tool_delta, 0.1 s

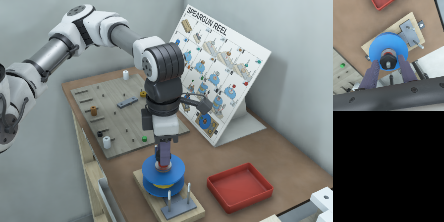R -6 515 561, 0 100 0, 12 0 -99, 41. Base. Camera 1503, 0 58 81, 100 0 0

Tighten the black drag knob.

R500500500500500439500 B500500500
